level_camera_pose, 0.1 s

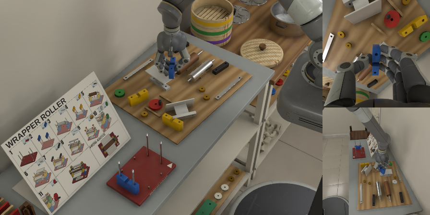R 21 1267 1466, 0 100 0, -99 0 12, 14, tips 0 -21 175, 30 17 178, 0 17 178, -30 17 178. Base. Camera 1397, -1 71 70, 100 2 0
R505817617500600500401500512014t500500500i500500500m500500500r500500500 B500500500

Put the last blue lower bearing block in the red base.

R505814603500600500408500539000t500523490i500489496m500486495r500488496
